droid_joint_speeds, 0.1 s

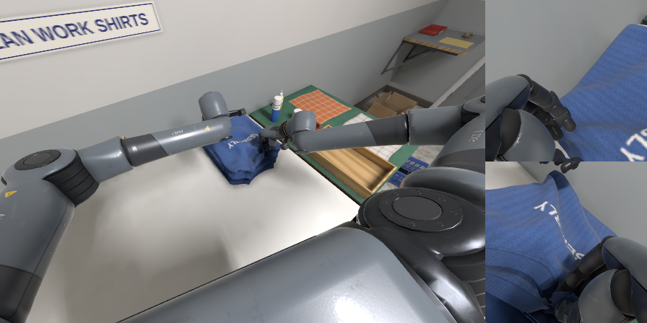R joints 54 93 -86 121 47 -20 42, 533 -285 93, 4 2 -100, 88 46 5, 0, tips 16 44 121, 25 59 125, 6 59 125, -13 52 121. L joints 77 22 -80 85 43 -77 87, 622 -98 156, -3 0 -100, -100 -4 3, 29, tips 17 -25 123, 26 -69 124, 6 -70 124, -15 -70 121. Torso joints 677. Base. Head -20 53. Camera 120 -26 624, 57 -21 -80, -34 -94 0

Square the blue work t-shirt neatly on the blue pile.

[0.00, 0.00, 0.00, 0.00, 0.01, 0.01, -0.01, 1.00, 0.000, 0.000, 0.000, 0.000, 0.000, 0.000, 0.000, 0.000, 0.000, 0.000, 0.000, 0.000, 0.08, -0.27, 0.00, -0.58, 0.07, 0.04, -0.09, 0.72, 0.000, 0.000, 0.000, 0.000, 0.000, 0.000, 0.000, 0.000, 0.000, 0.000, 0.000, 0.000, 0.000, 0.000, 0.000, 0.00, 0.00, 0.00]
